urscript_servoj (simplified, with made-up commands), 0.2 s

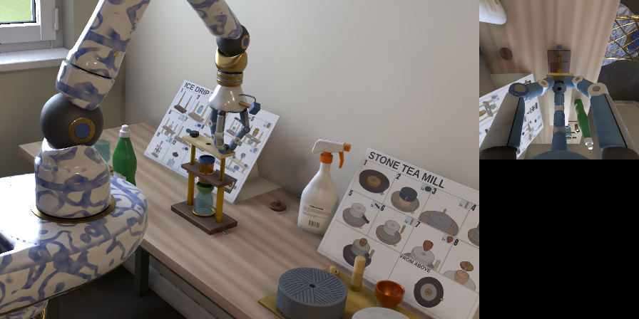R joints 9 20 17 112 -8 49 -139, 471 34 921, 0 0 -100, -87 50 0, 20, tips 0 -18 147, 16 8 148, -15 9 148. Torso joints 496. Base. Camera -457 -982 1441, 64 67 -37, 74 -67 8
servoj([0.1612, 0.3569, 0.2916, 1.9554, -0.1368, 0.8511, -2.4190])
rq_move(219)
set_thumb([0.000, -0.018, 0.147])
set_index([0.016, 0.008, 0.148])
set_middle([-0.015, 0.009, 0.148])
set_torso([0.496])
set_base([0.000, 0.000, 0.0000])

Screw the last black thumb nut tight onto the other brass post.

servoj([0.0895, 0.3508, 0.2050, 1.9552, -0.0940, 0.8483, -2.0033])
rq_move(248)
set_thumb([0.000, -0.011, 0.143])
set_index([0.005, 0.004, 0.142])
set_middle([-0.005, 0.002, 0.142])
set_base([0.000, 0.000, 0.0001])
